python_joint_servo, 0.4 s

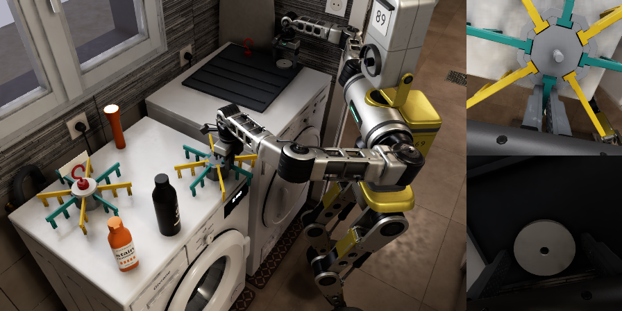R joints 100 108 -98 72 -94 91 -89, 203 -696 963, 0 0 -100, 80 -60 0, 93. L joints 99 8 -102 71 102 -83 -155, 500 6 989, 0 0 -100, -59 -81 0, 7. Torso joints 430. Base. Camera 544 935 1915, -4 -72 -69, -100 6 0
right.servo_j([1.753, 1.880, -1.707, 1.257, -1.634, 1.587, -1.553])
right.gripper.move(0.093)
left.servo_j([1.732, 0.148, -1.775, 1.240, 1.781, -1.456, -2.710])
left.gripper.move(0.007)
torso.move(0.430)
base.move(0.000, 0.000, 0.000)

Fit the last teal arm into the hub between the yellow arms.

right.servo_j([1.752, 1.880, -1.708, 1.257, -1.633, 1.585, -1.553])
left.servo_j([1.716, 0.148, -1.780, 1.242, 1.768, -1.444, -2.707])
left.gripper.move(0.000)
